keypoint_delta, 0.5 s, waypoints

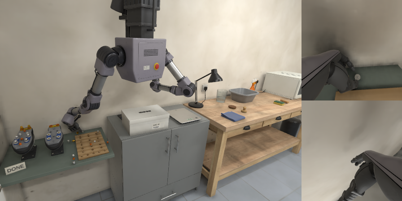R 70 246 1612, 50 -68 53, -87 -41 28, 96, tips 15 -12 123, 26 105 124, 5 106 125, -16 106 122, -40 102 103. L -592 781 1330, 43 86 26, 66 -10 -74, 14, tips 15 -26 124, 22 -66 125, 5 -44 74, -11 -40 66, -27 -37 60. Base. Camera 813, 1 34 94, 100 -3 0

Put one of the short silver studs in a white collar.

R500500500 L509518507494503501500501495t500500500i500500500m500500500r500500500l499500500 B500500500
